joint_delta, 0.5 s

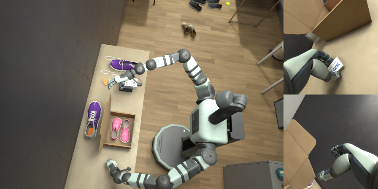R joints 130 35 52 81 15 -8 -42, 679 -125 1256, 35 41 -84, 84 27 48, 72, tips 12 -3 104, 18 81 105, 3 81 106, -10 82 102. L joints 97 40 44 57 14 -33 -91, 626 317 915, 0 0 -100, -71 71 0, 33, tips 13 -15 104, 18 -61 105, 3 -61 105, -11 -61 102. Torso joints 804. Base. Camera 539 381 2364, -3 -40 -91, -99 -13 9

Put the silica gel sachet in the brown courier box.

R500501500501500500500501t500501500i500500500m500500500r500500500 L621518471564560481515485t500491498i500505499m500503499r500500500 B500500500
